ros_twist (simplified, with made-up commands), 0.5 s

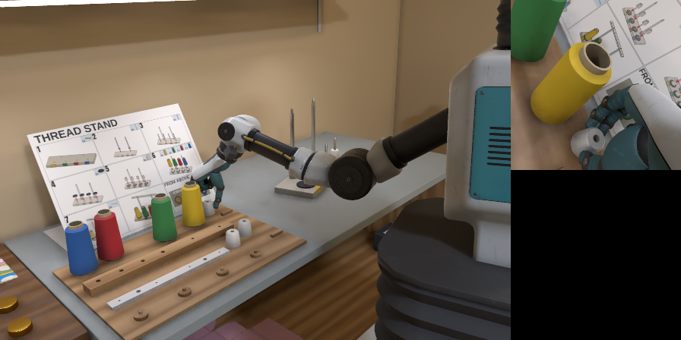R 682 -130 34, 0 0 -100, 91 42 0, 23, tips 15 28 124, 24 67 126, 6 65 125, -10 40 60, -21 39 54. Base. Camera -22 739 523, 50 -79 -34, -85 -52 -5

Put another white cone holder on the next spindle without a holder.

twist: {linear: {x: -0.012, y: -0.016, z: 0.027}, angular: {x: 0.00, y: 0.00, z: -0.05}}
gripper: {position: 0.009}
thumb: {thumb_x: 0.000, thumb_y: 0.000, thumb_z: 0.000}
index: {index_x: 0.000, index_y: 0.000, index_z: 0.000}
middle: {middle_x: 0.000, middle_y: 0.000, middle_z: 0.000}
ring: {ring_x: -0.002, ring_y: 0.003, ring_z: -0.007}
little: {little_x: -0.001, little_y: 0.002, little_z: -0.003}
cmd_vel: {linear: {x: 0.000, y: 0.000}, angular: {z: 0.000}}
